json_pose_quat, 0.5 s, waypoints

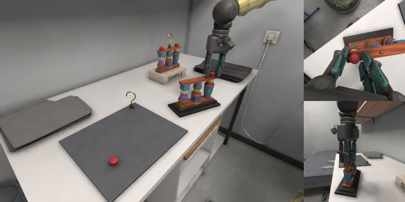R 559 -323 947, -1 0 -100, 89 46 0, 37. Camera 457 412 1204, 41 -75 -52, -87 -49 1
{"arm": {"position": [0.559, -0.323, 0.947], "rotation": [0.004, -0.518, -0.856, 0.000], "gripper": 0.037}}

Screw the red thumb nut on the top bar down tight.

{"arm": {"position": [0.560, -0.323, 0.948], "rotation": [0.005, -0.054, -0.999, 0.001]}}
